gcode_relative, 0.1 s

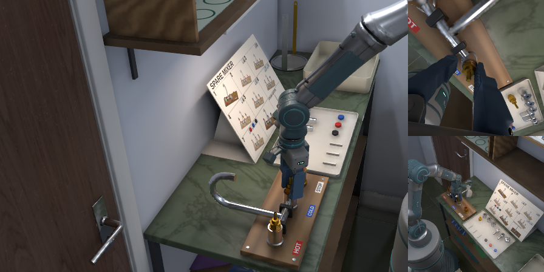R 365 290 87, 7 -3 -100, 94 -34 7, 38. Base. Camera -363 1015 924, 70 -45 -55, -58 -81 -8

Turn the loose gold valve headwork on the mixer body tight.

G91 G1 X1.2 Y0.8 Z0.3 A0.0 B0.0 C4.5 S37.7
